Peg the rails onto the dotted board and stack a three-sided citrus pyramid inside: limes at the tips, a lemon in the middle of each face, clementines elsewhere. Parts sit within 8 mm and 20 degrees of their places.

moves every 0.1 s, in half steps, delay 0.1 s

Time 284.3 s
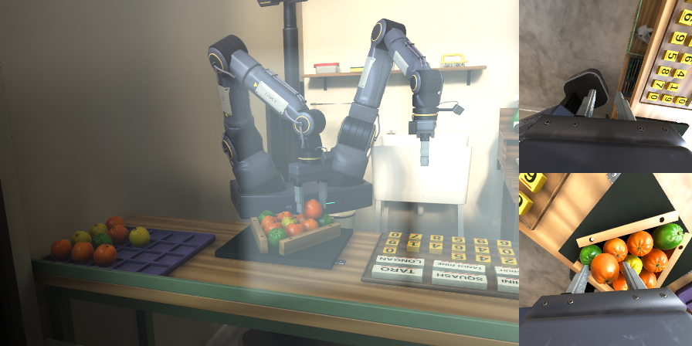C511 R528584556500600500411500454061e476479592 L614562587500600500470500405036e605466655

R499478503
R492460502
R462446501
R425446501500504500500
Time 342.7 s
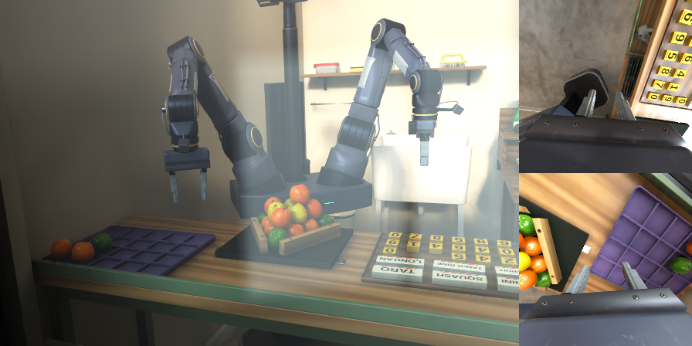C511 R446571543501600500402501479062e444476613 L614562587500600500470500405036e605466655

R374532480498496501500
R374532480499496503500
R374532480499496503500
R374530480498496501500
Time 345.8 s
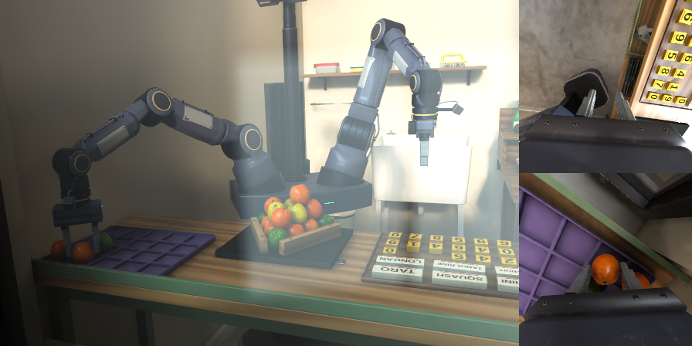C511 R382598531500600500404500472053e420512594 L613562586500600500470500405036e605466655

hold
R501494502500500500496
R503482501
R503466501
R513440502498506501500
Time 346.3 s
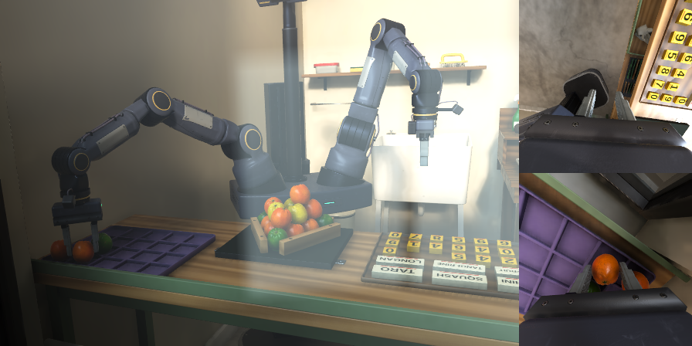C511 R382596531500600500404500472052e420512594 L613562586500600500470500405036e605466655

R528420505498512501500
R563412510500516500500
R595424513500518500500
R617442516500520500500
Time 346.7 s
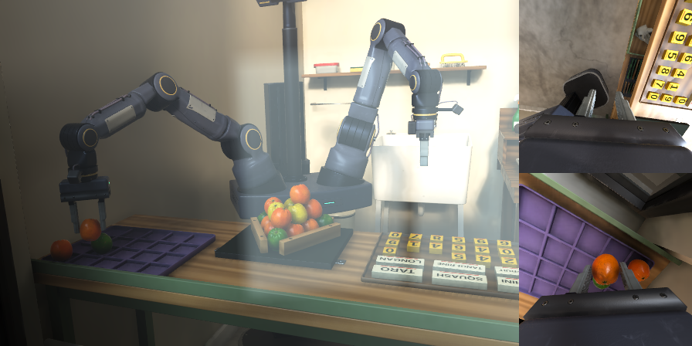C511 R391581532500600500402500480052e425501598 L613562587500600500470500405036e605466655

R625454518502518499500
R630462518501518497500
R630462518499518498500e540450535
R633462519499518498500
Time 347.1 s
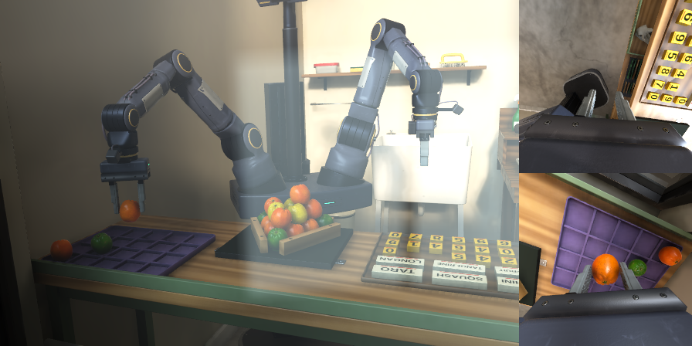C511 R416572535500600500400500494052e435486605 L613562586500600500470500405036e605466655

R628462519502516499500
R629464516502516499500
R629464516500518500500
R628464519500518500500
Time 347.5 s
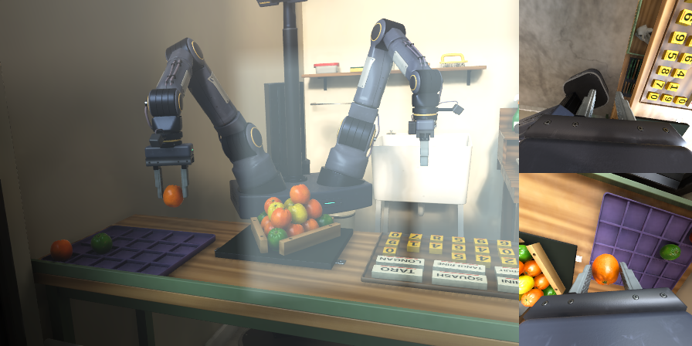C511 R443565539500600500400500506052e443478611 L614562586500600500470500405036e605466655

R628464519500518500500
R630468518499518498500
R633476516501518497500
R630484518502518499500
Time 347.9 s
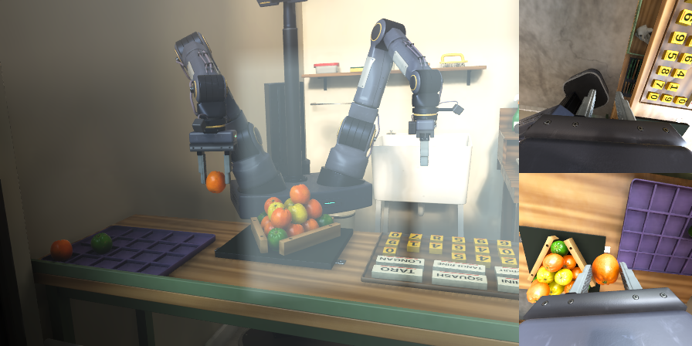C511 R470558542499600499402500519052e450473614 L614562587500600500470500405036e605466655

R630490518500518500500
R632498517499518498500
R622510516499518498500e531510457
R600530514499514498500
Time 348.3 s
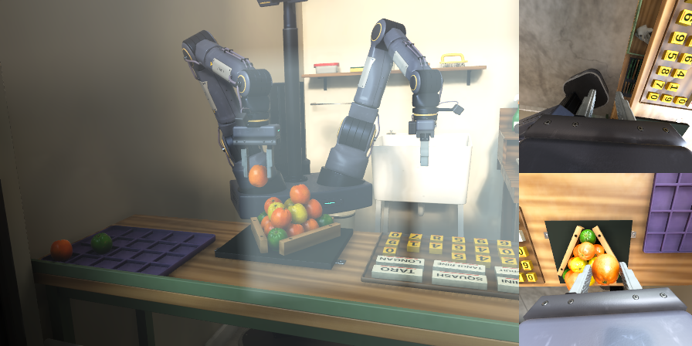C511 R497557545500600500405500532052e456473609 L614562587500600500470500405036e605466655

R570548511500510500500
R535554505
R514550504
R502542503
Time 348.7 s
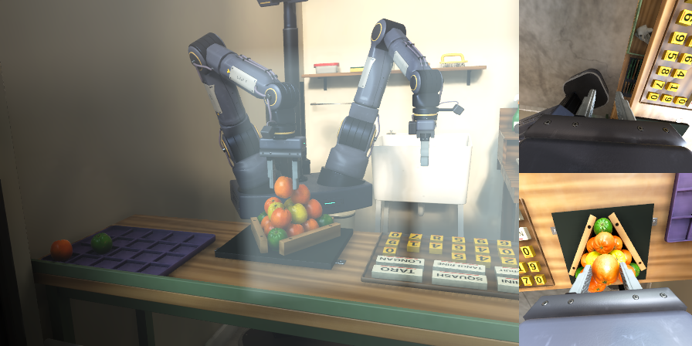C511 R510567547499600500407499537052e462476600 L614562586500600500470500405036e605466655

R498530501
R497518502
hold
hold
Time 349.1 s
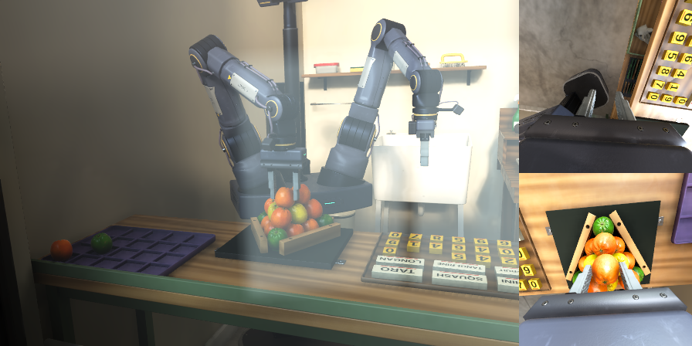C511 R510573547499600500407500537052e462478597 L614562587500600500470500405036e605466655

hold
hold
hold
R498498504
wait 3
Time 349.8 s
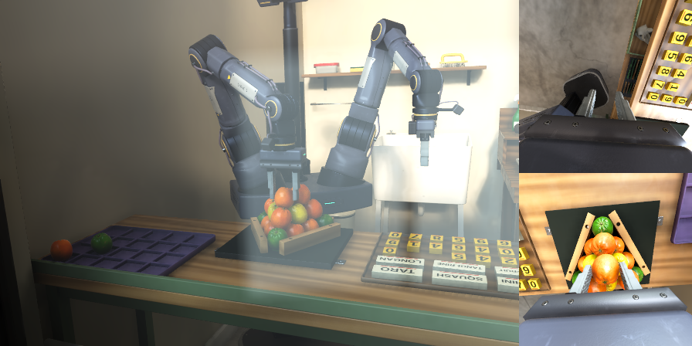C511 R510573547500600500407500537052e462477598 L614562587500600500470500405036e605466655

R498500501500500500510
hold
hold
R501498502
R501494502
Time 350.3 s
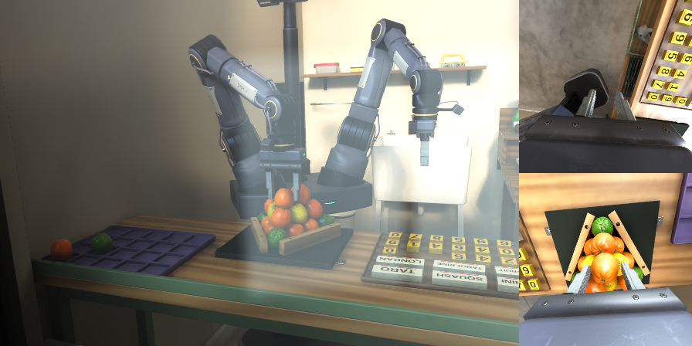C511 R510573547499600500407500537062e462478597 L614562587500600500470500405036e605466655

R499480503
R494462501
R468446500
R437446499
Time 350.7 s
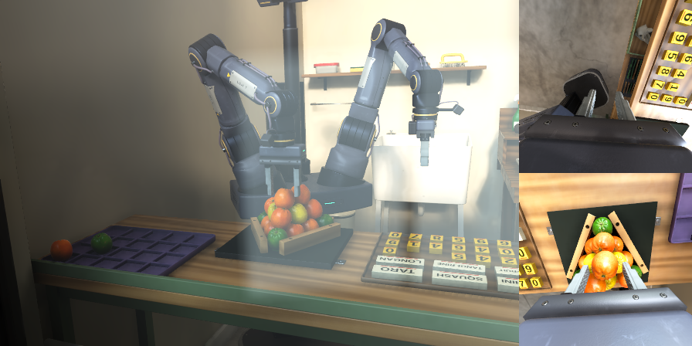C511 R510569547500600500407500537062e462476599 L614562586500600500470500405036e605466655

R406462496
R383484493
R373500494500498500500
R371506495
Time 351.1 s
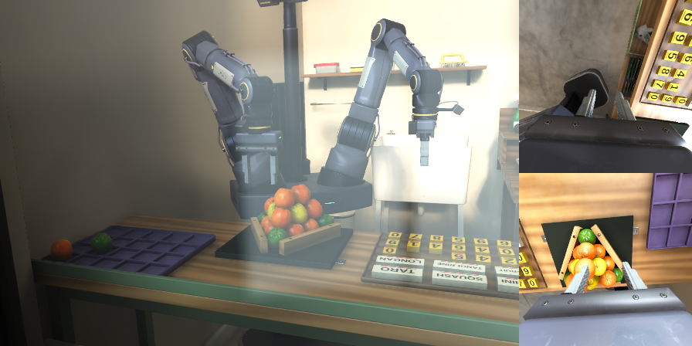C511 R492561546500600500407500537062e455473609 L614562587500600500470500405036e605466655

R375510495500498500500
R372516493
R374520493
R377524494500498500500e471514498
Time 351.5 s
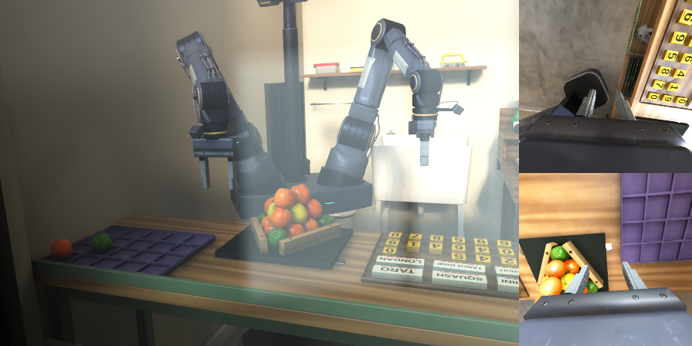C511 R465564544500600500407500536062e450473615 L614562587500600500470500405036e605466655

R377528494
R377530494
R380530495499498503500
R377528494
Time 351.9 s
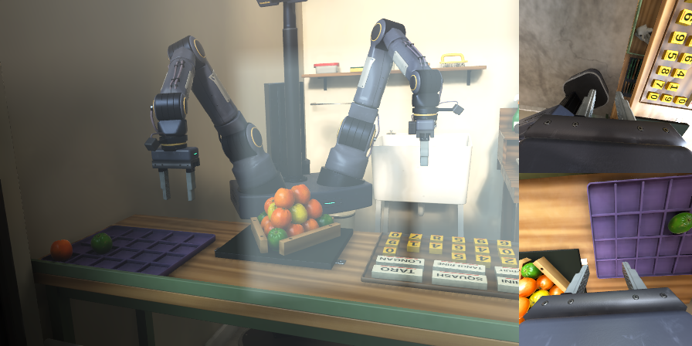C511 R440569543501600500406501535062e444477613 L614562587500600500470500405036e605466655

R377528494
R377528494500498500500
R375530495
R377530494
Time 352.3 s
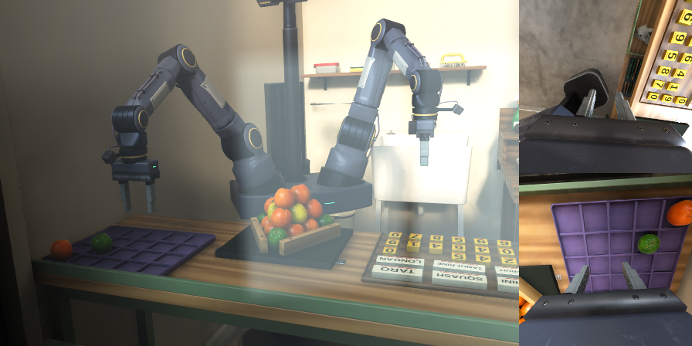C511 R414576541500600500406500534062e437483608 L614562587500600500470500405036e605466655

R380528495
R377528494498498501500
R384528495
R391526495
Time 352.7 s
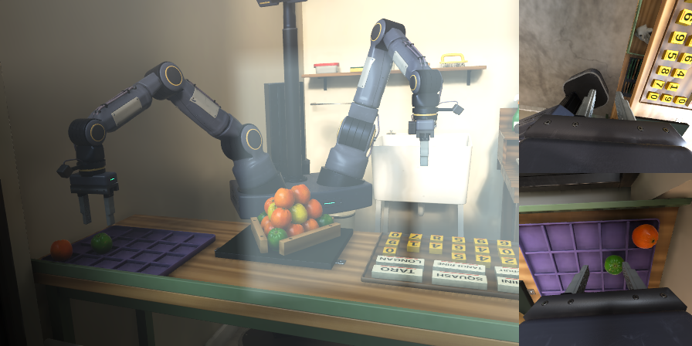C511 R388582540501600500406501533062e427496601 L613562586500600500470500405036e605466655

R406522496
R431514496
R460506498
R479502500
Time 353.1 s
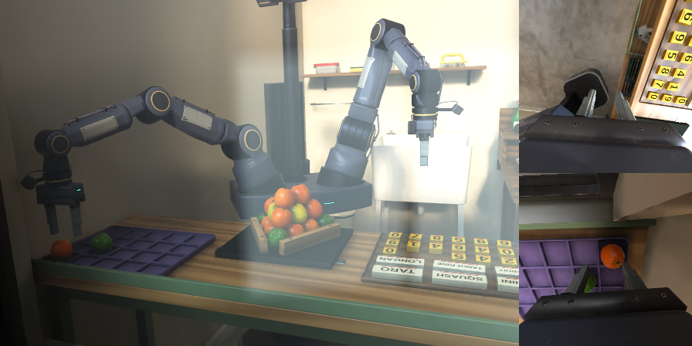C511 R368587538501600500405501532062e419512596 L613562586500600500470500405036e605466655

R492498502
hold
hold
hold
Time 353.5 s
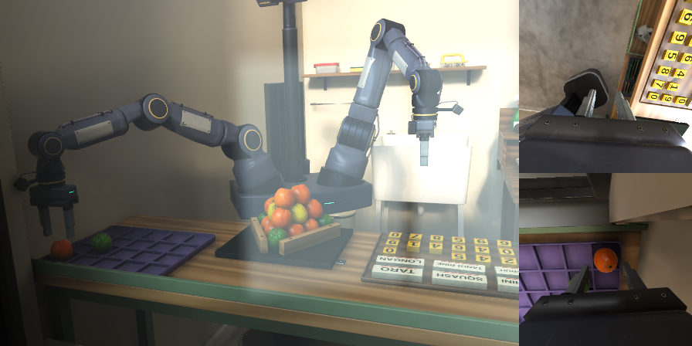C511 R365588538500600500405500532062e418515595 L613562587500600500470500405036e605466655

hold
hold
R504496500
hold
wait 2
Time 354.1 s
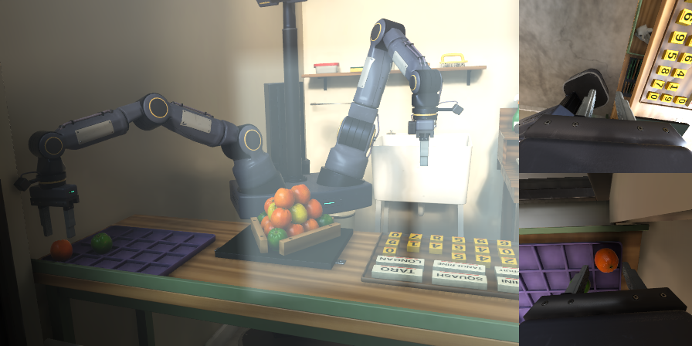C511 R366588538500600500405500532062e418515595 L613562586500600500470500405036e605466655

R501510502500498500500
R501524502
R501536502
R502538503500500500496
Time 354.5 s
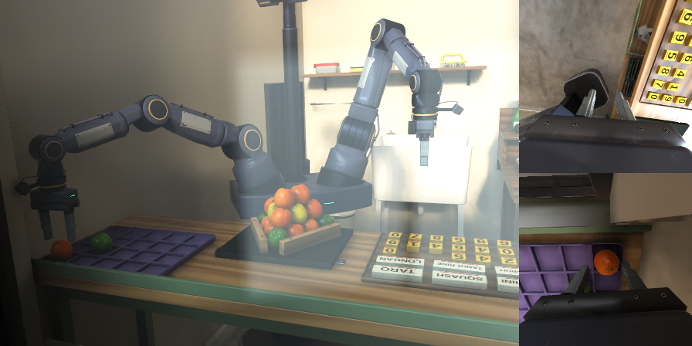C511 R366591538500600500405500532062e418516594 L613562586500600500470500405036e605466655

R502532503
R502526503
R501514502500500500496
R501504502
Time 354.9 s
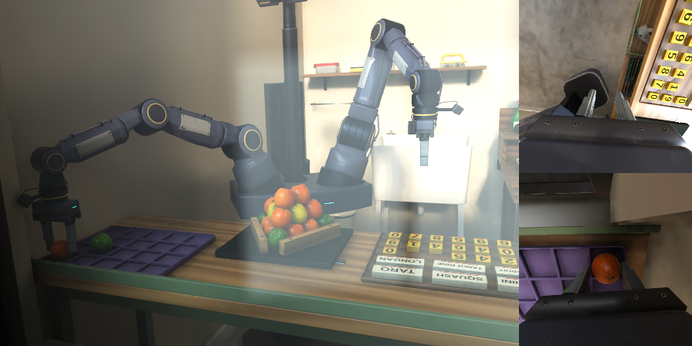C511 R366598538500600500405500532054e417519594 L613562586500600500470500405036e605466655

R501498502500500500496
hold
R501498502499500503496
hold
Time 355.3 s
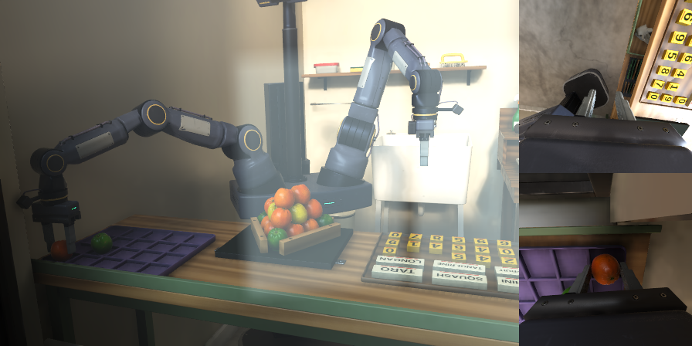C511 R366598538500600500405500532052e417520594 L613562586500600500470500405036e605466655

R503496501500500500496
R501496502
hold
R502494503
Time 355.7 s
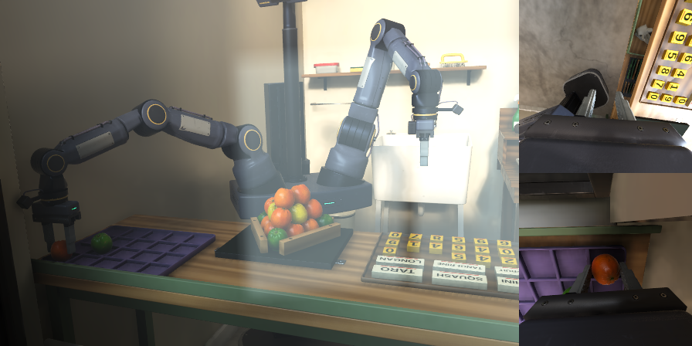C511 R365598538500600500405500532052e417520594 L613562586500600500470500405036e605466655

R503482501
R503466501e499490507
R513440502500492500500
R527422507500484500500
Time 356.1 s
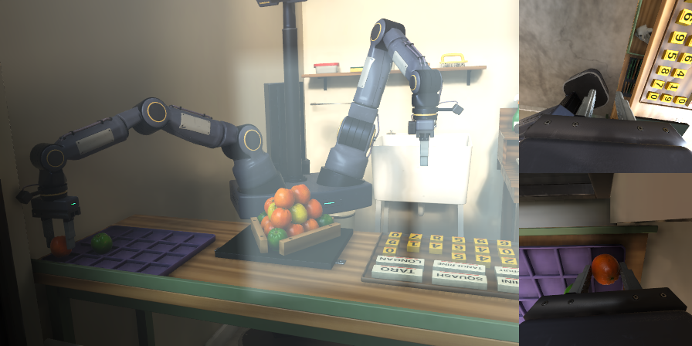C511 R366594538500600500405500531052e417518594 L613562586500600500470500405036e605466655

R562416513500478500500
R598426518500474500500
R622444520500474500500
R630458523500476500500
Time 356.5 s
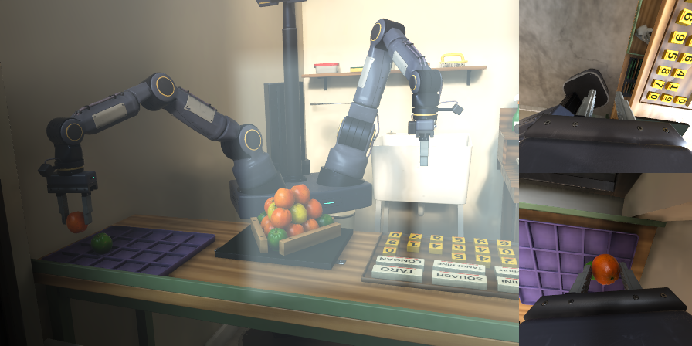C511 R380579540500600500401500515052e423501601 L613562587500600500470500405036e605466655

R631468524500476500500
R631468524502476499500
R633468523501476497500
R635466522501476497500
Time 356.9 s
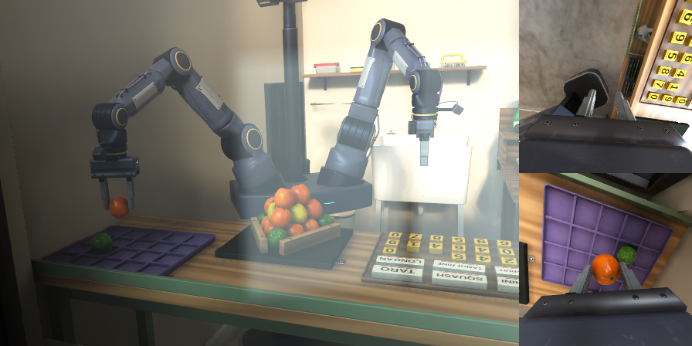C511 R407572544499600500400499498052e434484610 L613562587500600500470500405036e605466655

R630468523500476500500
R627468522500476500500
R630468523502476499500
R630468523501476497500
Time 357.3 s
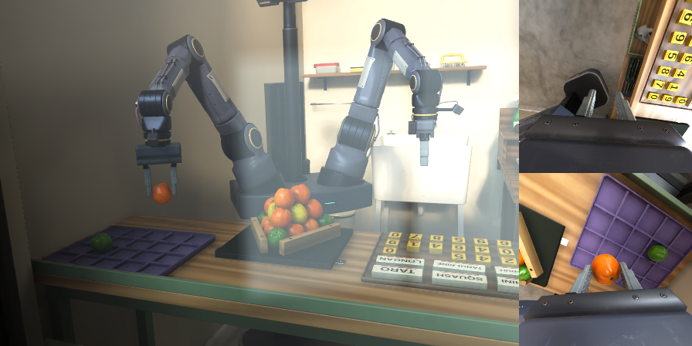C511 R434566549499600499402499481052e443475619 L614562587500600500470500405036e605466655

R629468521501476497500
R630470523500476500500
R630474523500476500500
R632478522502476499500
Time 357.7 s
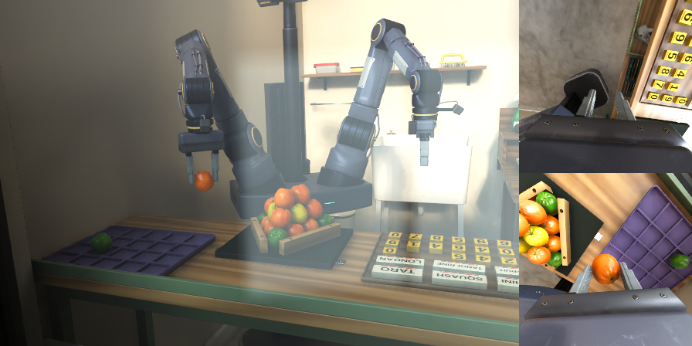C511 R461560553499600500407499464052e448471624 L614562587500600500470500405036e605466655

R632484522501476497500e503504480
R633492523501476497500
R630500523499476498500
R622510520500478500500
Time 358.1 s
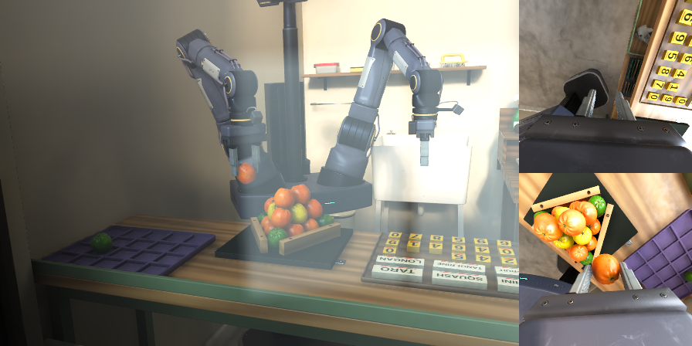C511 R489557557500600500414500449052e450471621 L614562587500600500470500405036e605466655

R600530519500482500500
R570546513500488500500
R536554507501494497500
R513550502
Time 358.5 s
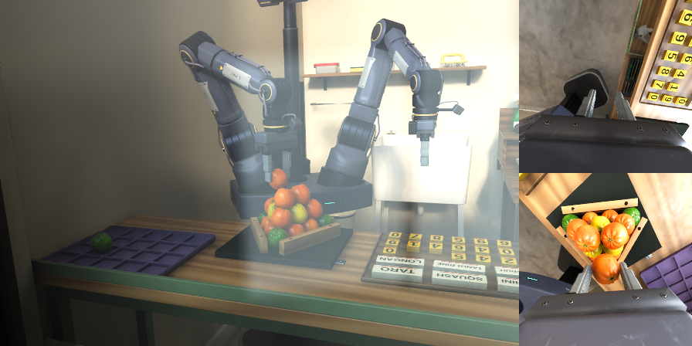C511 R508564560499600500421499439052e454474609 L614562586500600500470500405036e605466655

R501544502
R499532503
R498518504
R498504501
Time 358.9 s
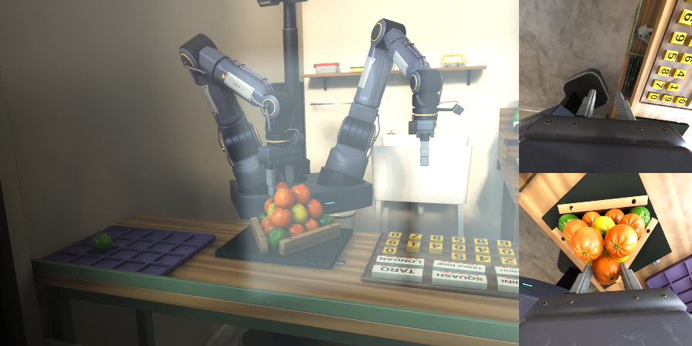C511 R508573561500600500421500439052e455476604 L614562587500600500470500405036e605466655

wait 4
R499498503
R498500504
hold
hold
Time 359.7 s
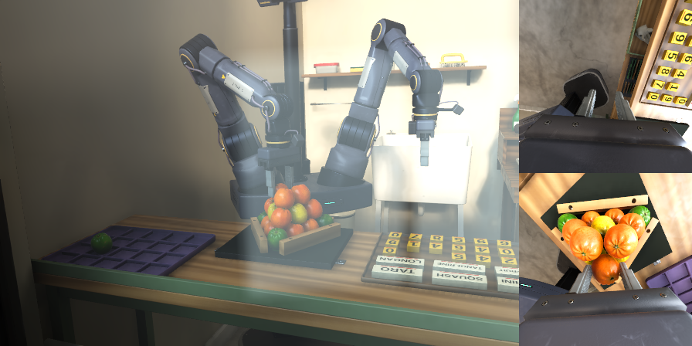C511 R508573561500600500421500439052e455476604 L614562587500600500470500405036e605466655

hold
R499498503498500501510
hold
hold
hold
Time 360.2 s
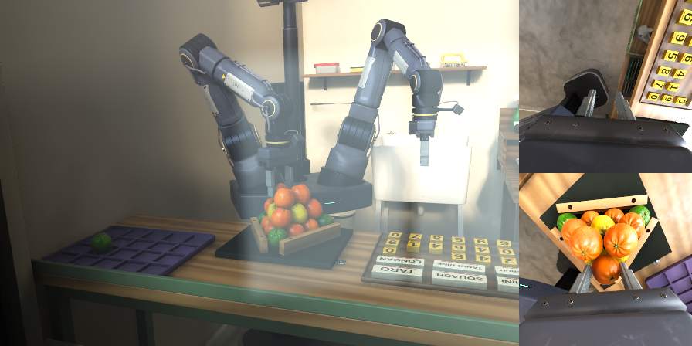C511 R508573561500600500421500439053e455476604 L614562587500600500470500405036e605466655

hold
hold
R498488501
R498470501
R484452500
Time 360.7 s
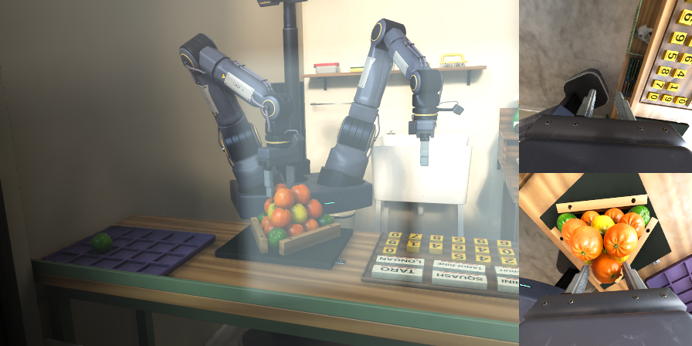C511 R508572561500600500421500439062e455476604 L614562587500600500470500405036e605466655

R455442498500504500500
R420452493500508500500
R390472489500510500500
R376494488500510500500
